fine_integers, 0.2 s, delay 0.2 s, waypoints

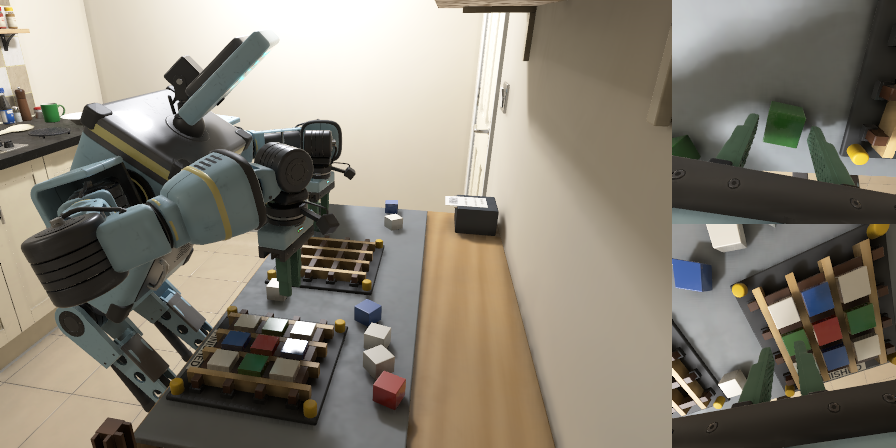R 461 -299 992, 1 0 -100, -16 -99 0, 24. L 385 201 908, 0 0 -100, -16 -99 0, 56. Base. Camera 691 -970 1406, -20 90 -39, 98 22 0
46067,-29904,99224,-31294,2463,-121,2413,38527,20080,90808,-31296,2545,-46,5580,0,0,0

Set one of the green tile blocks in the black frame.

46076,-29864,99206,-31286,2383,-6,2413,38517,20075,90617,-31264,2377,28,1580,24,-9,-2
